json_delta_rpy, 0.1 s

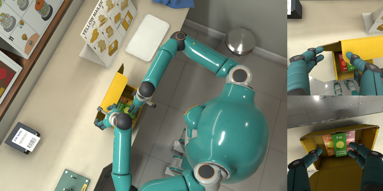R 432 -11 937, 14 4 -99, 10 99 5, 67, tips 0 -42 145, 12 43 146, -12 41 146. L 540 131 1047, 47 -18 -86, -20 -97 10, 58, tips 0 38 145, 12 -37 146, -12 -37 146. Base. Camera 337 452 2390, 5 -34 -94, -92 -37 9

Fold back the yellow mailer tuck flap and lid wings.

{"right": {"position": {"x": 0.0, "y": -11.3, "z": 4.3}, "rotation": {"roll": 2.7, "pitch": 2.6, "yaw": -6.8}, "index": {"index_x": 0.0, "index_y": -1.3, "index_z": 0.4}}, "left": {"grip": 0.44}}
